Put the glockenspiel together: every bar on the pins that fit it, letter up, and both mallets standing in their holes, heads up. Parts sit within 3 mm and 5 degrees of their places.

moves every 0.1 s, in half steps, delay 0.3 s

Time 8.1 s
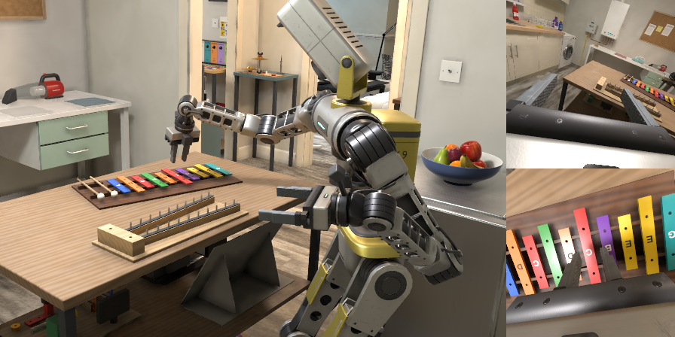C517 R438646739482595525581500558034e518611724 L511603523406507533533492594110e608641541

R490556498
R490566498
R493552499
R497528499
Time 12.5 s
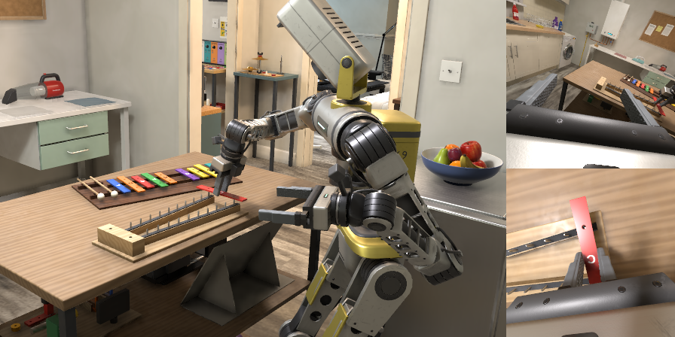C517 R479652672476595519562500579024e521609727 L511603523406507533533492594110e608641541

R500512500
R500512500
R500512500
R500512500
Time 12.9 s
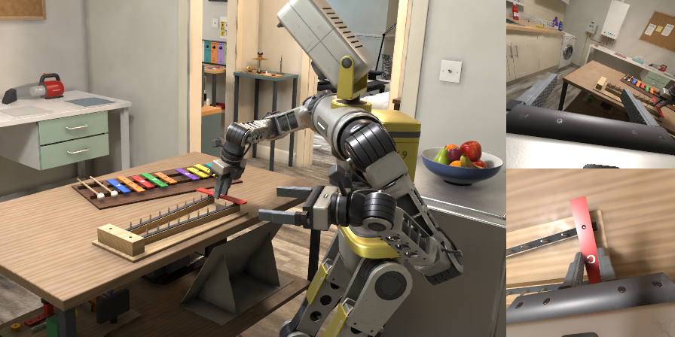C517 R479654672476595519562500578024e522610727 L511603523406507533533492594110e608641541

R500508500
hold
hold
R500500500
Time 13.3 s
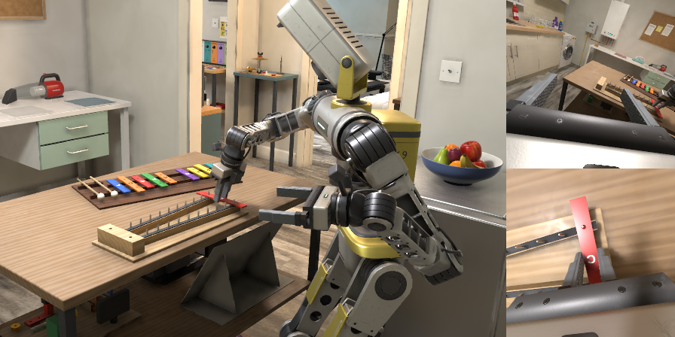C517 R479657672476595519562500578024e522610727 L511603523406507533533492594110e608641541

hold
hold
hold
R500500500500500500510
R500500500500500500504
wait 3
R500492500
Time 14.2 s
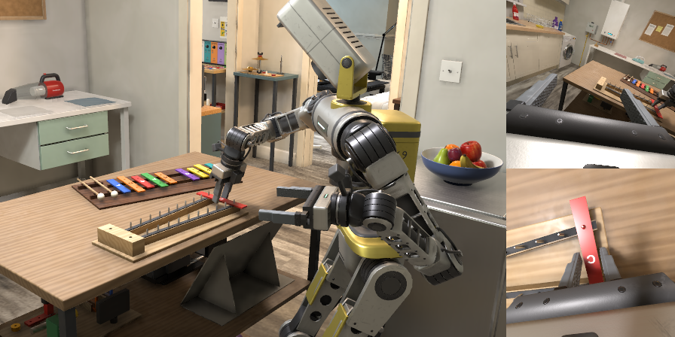C517 R479657672476595519562500578028e522610727 L511603523406507533533492594110e608641541

R498480501
R491460504501500502500
R479446512503502503500
R447456529506506504500
R412478547510510507500
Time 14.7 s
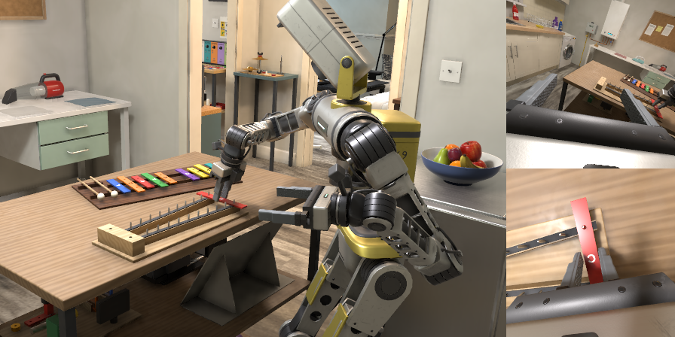C517 R479655672476595519562500579028e522610727 L511603523406507533533492594110e608641541

R392494556511510510500
R390502557512510512500
R390504557512510512500
R388506558510510513500
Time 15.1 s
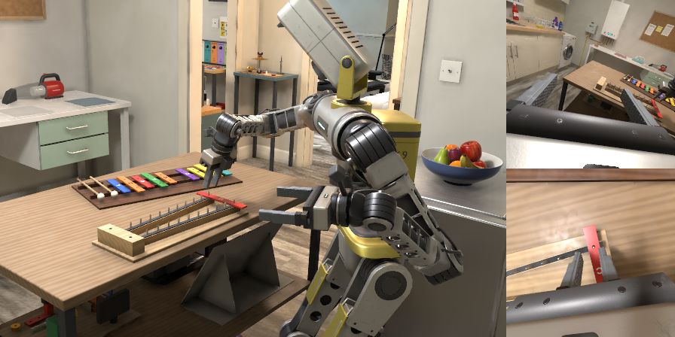C517 R468646678474593524565499576028e518607726 L511603523406507533533492594110e608641541

R389506560510512513500
R391506559512512512500
R390504557512510512500
R390504557512510512500
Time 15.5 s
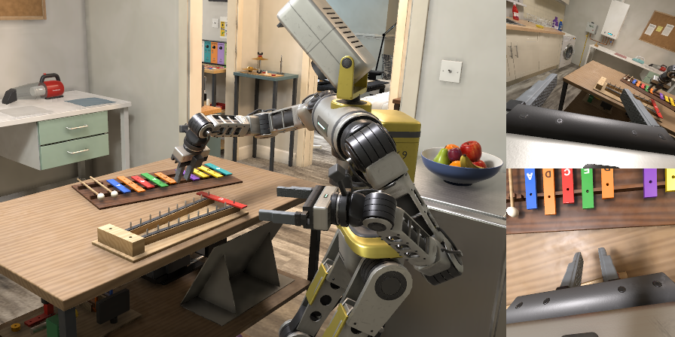C517 R444647690469589533571498571028e513607722 L511603523406507533533492594110e609641541

R392504556512510512500
R395504555512510512500e447482436
R411504545511508510500e450468439
R432502534509506509500e458466447
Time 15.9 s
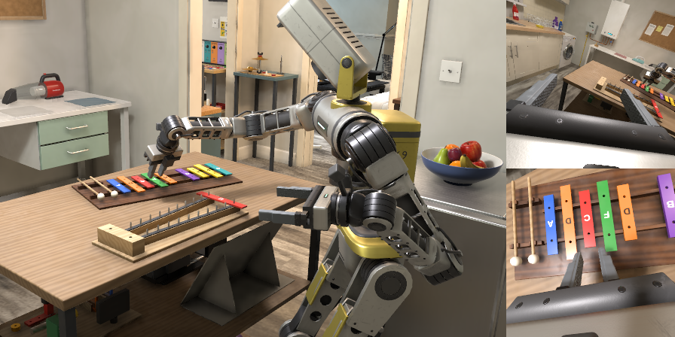C517 R421648703466583543577498564028e503607713 L511603523406507533533492594110e609641541

R459500521e478478466
R484498508502500504500e492492488
Re500498500
hold
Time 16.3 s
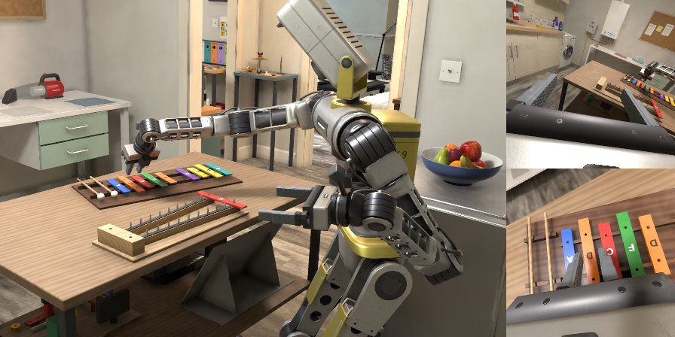C517 R402649712464578551581499559028e493601700 L511603523406507533532492594110e609641541

R500502500501500502505
R500512500
R501522502500500500500
R500538500
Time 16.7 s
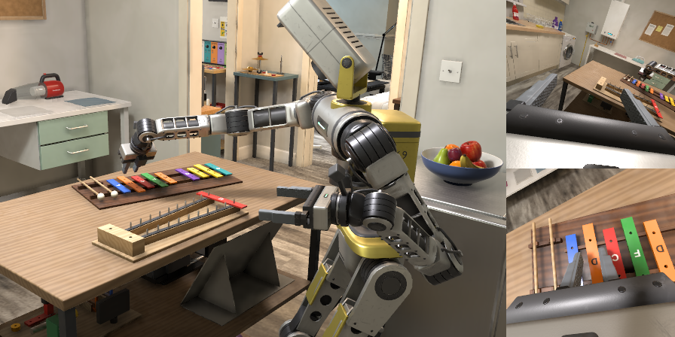C517 R400648713463577552581500558028e492600698 L511603523406507533533492594110e609641541

R499550498e497510484
R499544498e495506485
R500524500
R500510500
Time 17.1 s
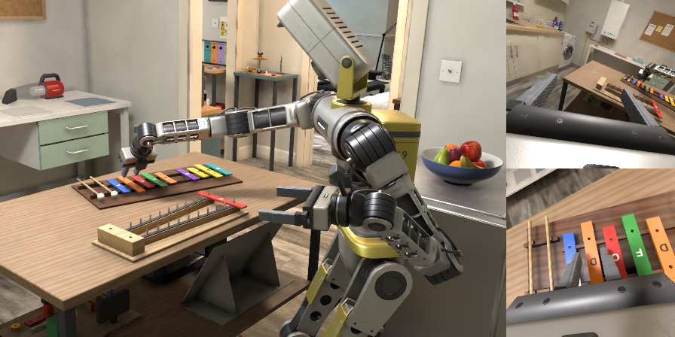C517 R400653714462577552581500558033e492602697 L511603523406507533533492594110e608641541

hold
hold
R500498500500500500481
hold
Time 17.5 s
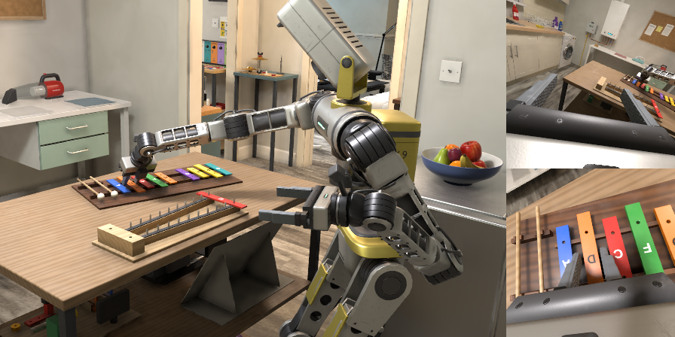C517 R400660714462577552581500558033e491603695 L511603523406507533533492594110e608641541

R500500500
hold
hold
R500490500
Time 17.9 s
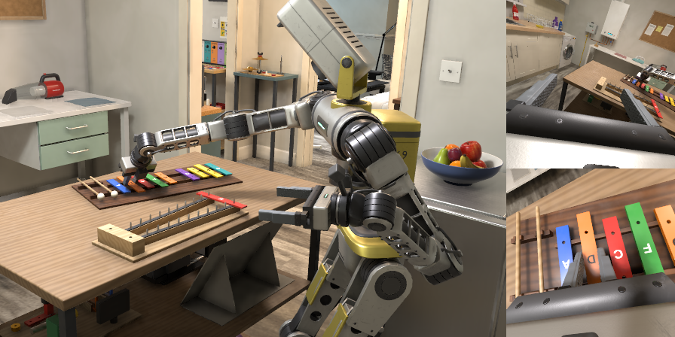C517 R400659714462577552581500558024e491603695 L511603523406507533533492594110e608641541

R500476500
R506454495
R519436489500498500500
R543444474500496500500
R566464457500492500500
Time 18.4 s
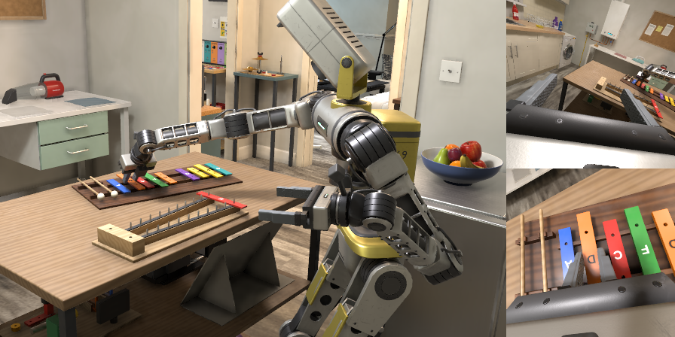C517 R400656713462577552581500558024e491602696 L511603523406507533533492594110e608641541

R582482445499490498500
R593494440499490498500
R600502434499490498500
R601504432499490498500
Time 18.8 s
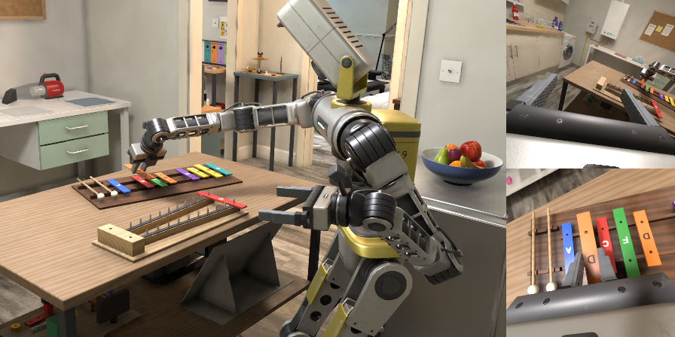C517 R411646706459576550578501562024e497599708 L511603523406507533533492594110e608641541

R601504432499490498500
R603504433502490499500
R603504433502490499500
R601504432499490498500e503502503
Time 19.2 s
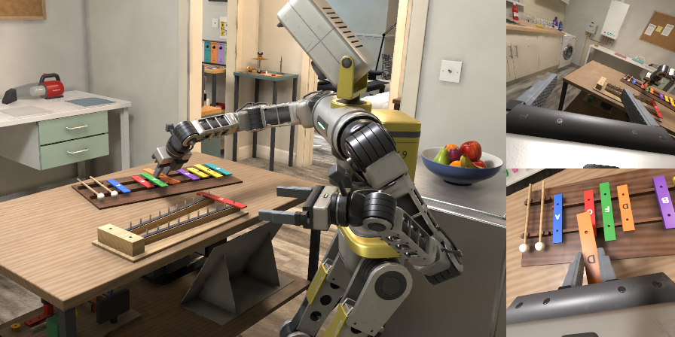C517 R432645692456577547573501568024e505600718 L511603523406507533533492594110e608641541

R601504432499490498500e489486496
R601504432499490498500e474470488
R592508436499490498500e467474476
R574514451499492498500e466478469
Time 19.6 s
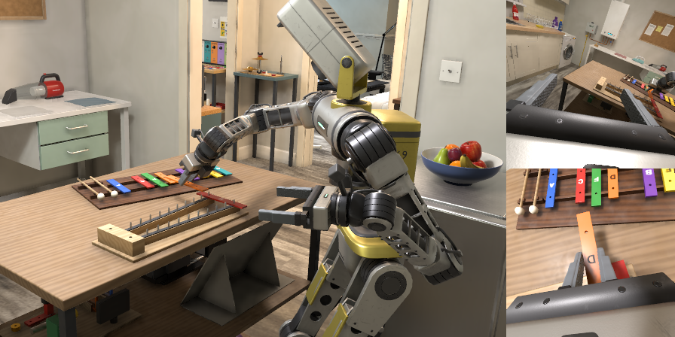C517 R453646678452576543568500574024e509602720 L511603523406507533533492594110e608641541

R550520466e472486473
R525520482500498500500e483494482
R508516494e491496491
hold
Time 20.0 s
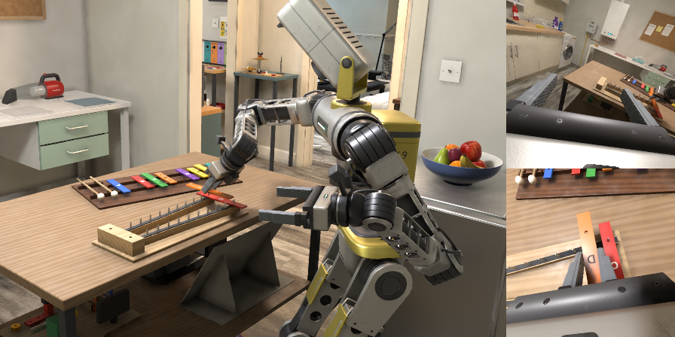C517 R471648666450577540562500578024e503597716 L511603523406507533533492594110e608642541

R500502500
hold
hold
R500502500
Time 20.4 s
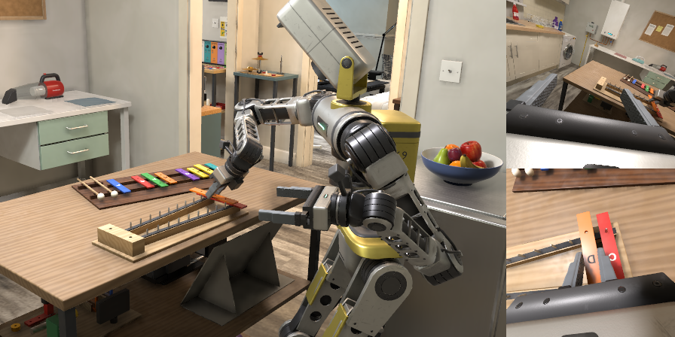C517 R473650665449576540562500578024e500596714 L511603523406507533533492594110e608642541

R498504501e497492499
R498508501e495490494
R499508498e495492498
R499510498e496496495
R500512500e495494494
R500512500e493490494
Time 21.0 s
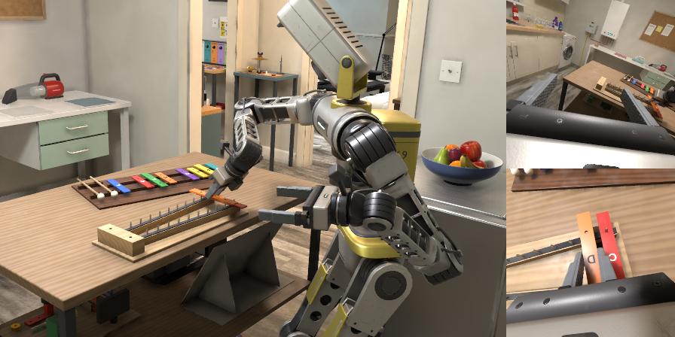C517 R473651665449576540562500578024e500594714 L511603523406507533533492594110e608641541

R500510500e495494494
R500510500e497496497
R500512500e497502495
R500510500e498502496
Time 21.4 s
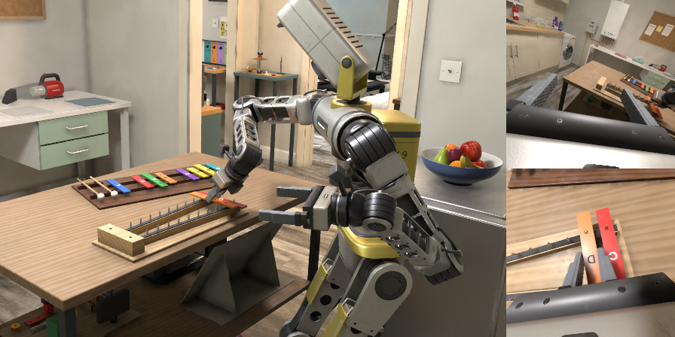C517 R473654665449576540562500578024e499593712 L511603523406507533533492594110e608641541

R500508500
hold
hold
R500500500
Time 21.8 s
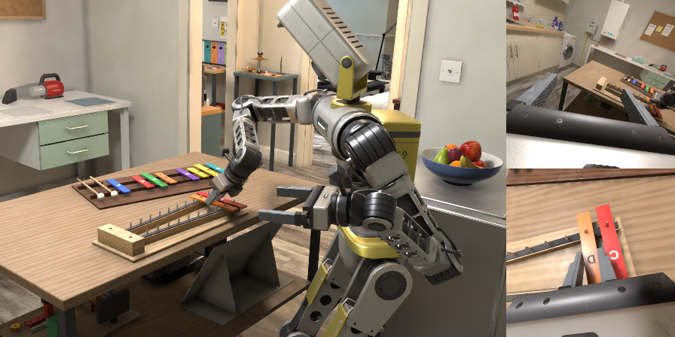C517 R473656665449576540562500578024e498593712 L511603523406507533533492594110e608641541

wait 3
R500500500500500500510
R500500500500500500504
hold
hold
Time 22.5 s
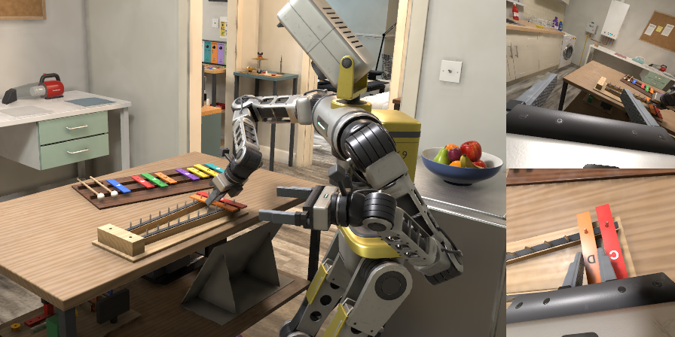C517 R473656665449576540562500578024e498593712 L511603523406507533533492594110e608641541

R500498500
R500488500
R498472505
R499454516
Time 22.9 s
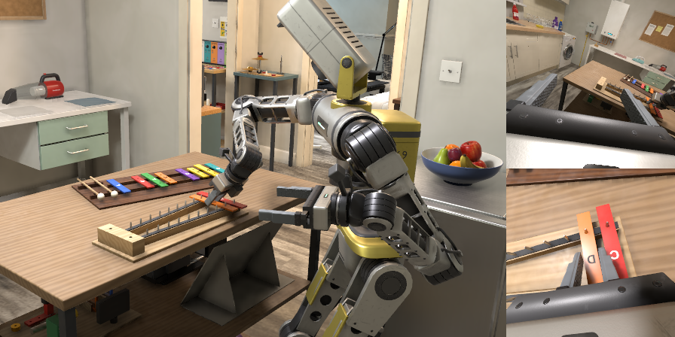C517 R473656665449576540562500578028e498593712 L511603523406507533533492594110e608641541

R495448542500504500500
R490466584499508498500
R488486618499510498500
R488500631499512498500
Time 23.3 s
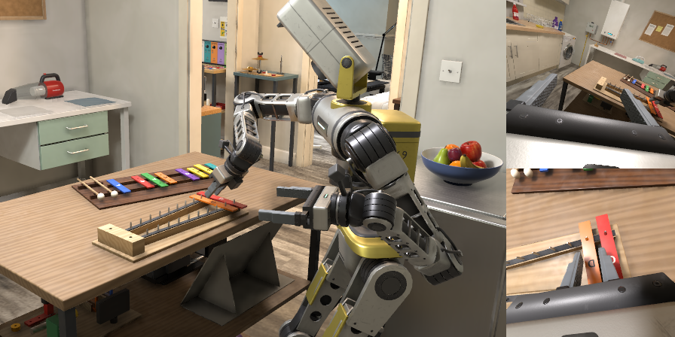C517 R473649667449576540562500578028e499590714 L511603523406507533533492594110e608641541

R487504629500512500500
R487504629500510500500
R488504631500510500500
R488504631500512500500
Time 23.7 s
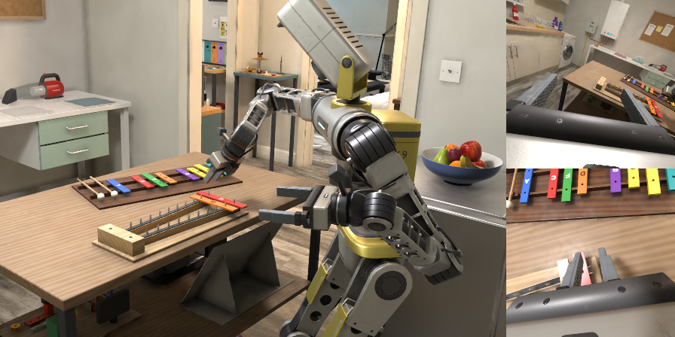C517 R470646692454578543568500573028e518585731 L511603523406507533533492594110e608641541

R485506630500512500500
R487506629499510498500
R487506629499510498500
R487504629500512500500
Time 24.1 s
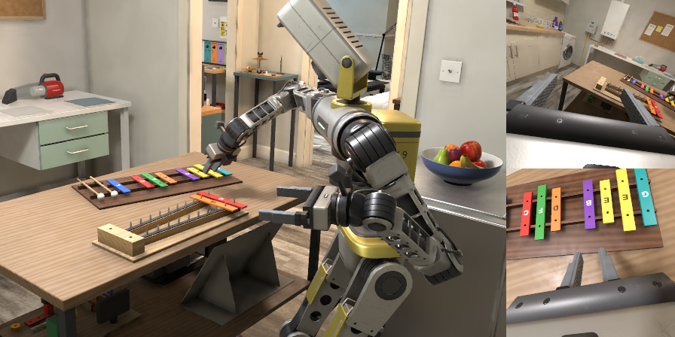C517 R467647720458578546574500567028e540583740 L511603523406507533533492594110e608641541

R488504618500510500500
R492504594500508500500
R493502562500506500500
R495500528
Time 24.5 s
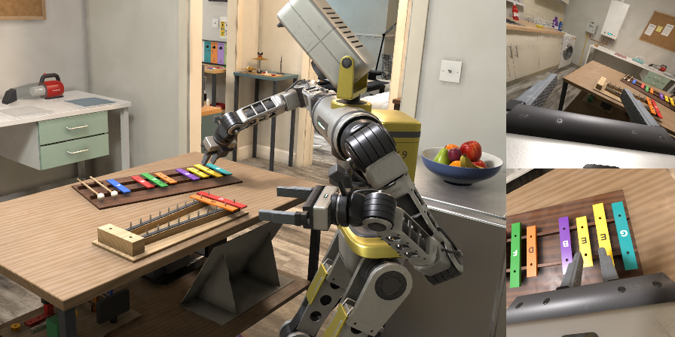C517 R464648748462578549579500561028e550582742 L511603523406507533533492594110e608641541

hold
hold
hold
hold
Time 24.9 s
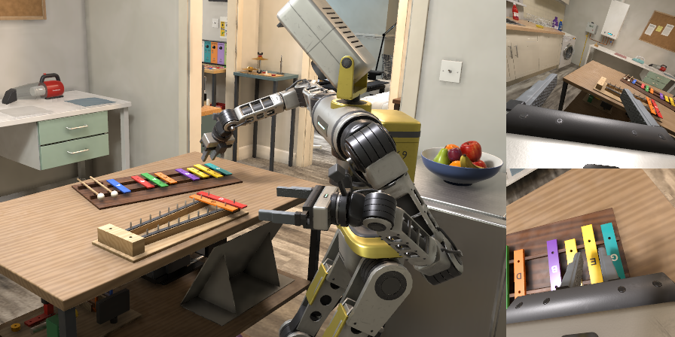C517 R463649759464579550581500558028e550582742 L511603523406507533533492594110e608641541

R500510500500500500506
R500524500
R500542500
R499550498
R500538500
R500520500
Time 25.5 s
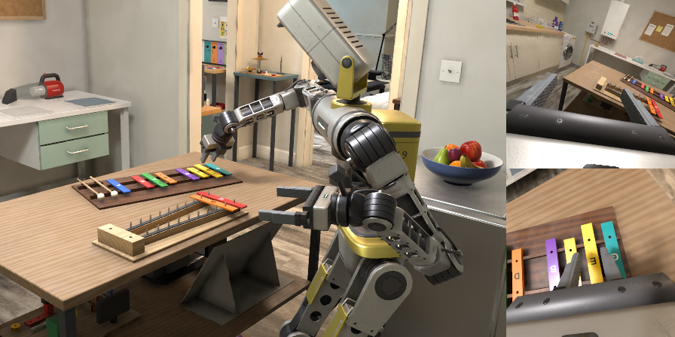C517 R463651759464579550581500558034e550582742 L511603523406507533533492594110e608641541

R500508500
hold
hold
hold
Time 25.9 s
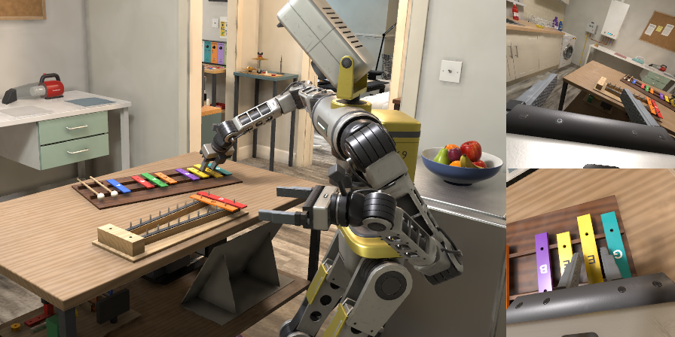C517 R463659759464579550581500558034e546583741 L511603523406507533533492594110e608641541

R500500500500500500480
hold
hold
hold
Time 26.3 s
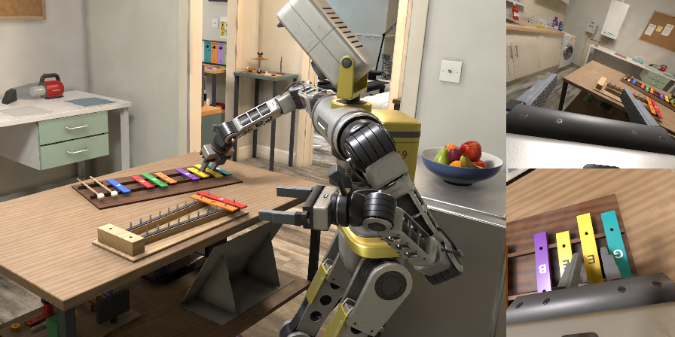C517 R463659759464579550581500558030e546583741 L511603523406507533533492594110e608641541

R500492500
R500480500
R501462493
R501442482500498500500
R501440453500496500500
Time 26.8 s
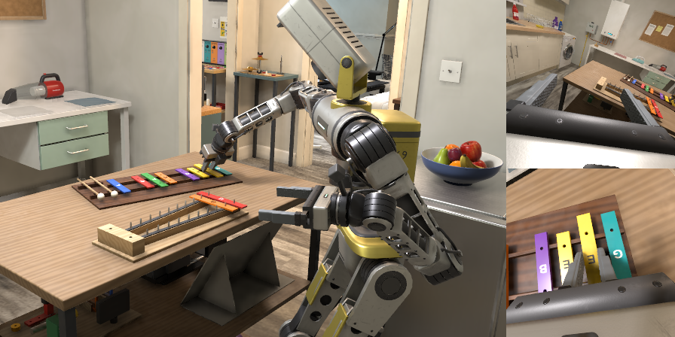C517 R463658759464579550581500558024e546583741 L511603523406507533533492594110e608641541

R504456417500494500500
R505476390500492500500
R505492381500490500500
R504500379500490500500
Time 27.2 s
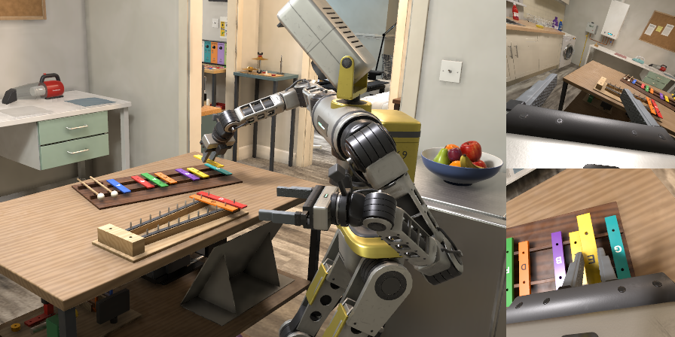C517 R463647752463579550580500560024e550582742 L511603523406507533533492594110e608641541

R503502378500490500500
R505502377500490500500
R506502378500490500500e425510480
R507502380499492498500e413508469
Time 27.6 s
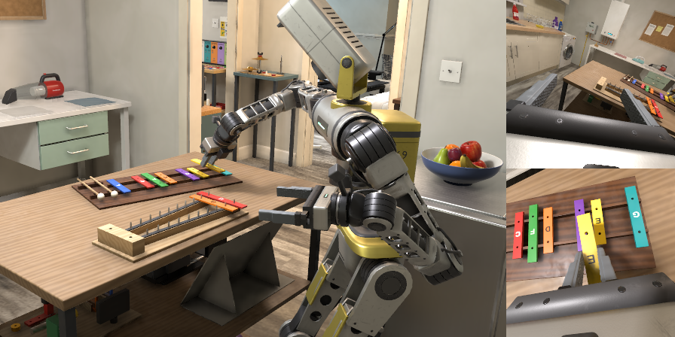C517 R464645726459578547576500566024e545583741 L511603523406507533533492594110e608641541

R504500379499492498500
R504502379500490500500
R504502379500490500500
R506502378500490500500e406520429
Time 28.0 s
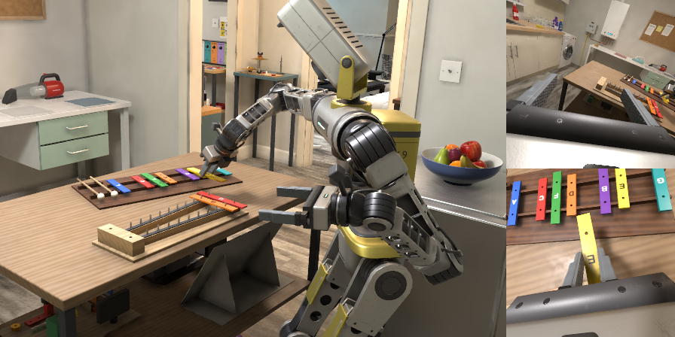C517 R466646700457578544571500570024e529585736 L511603523406507533533492594110e608641541

R506504378500490500500e409518416
R505508392500492500500e421510413
R505514414499494498500e439498425
R501516445497494499500e461484449
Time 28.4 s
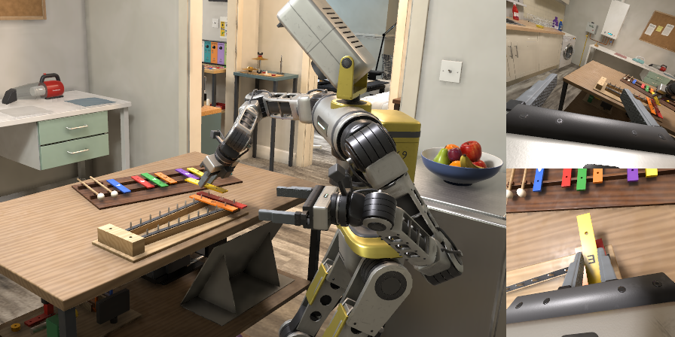C517 R467646674453578541565500576024e508590723 L511603523406507533532492594110e609641541

R502518475e481486473
R501514493e493492490
R500508500500500500500
hold
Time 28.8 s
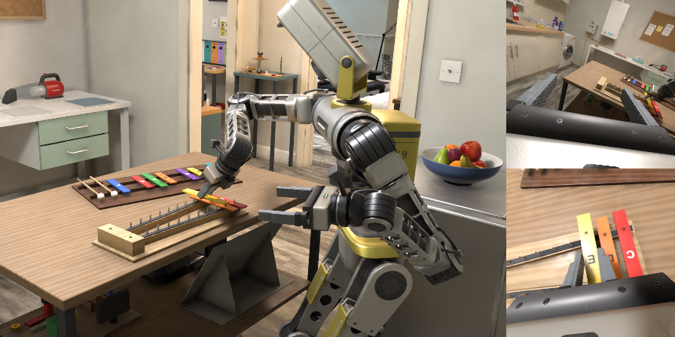C517 R467649658452579538562500578024e495590707 L511603523406507533533492594110e608641541

R500500500
hold
R500500500
R500502500
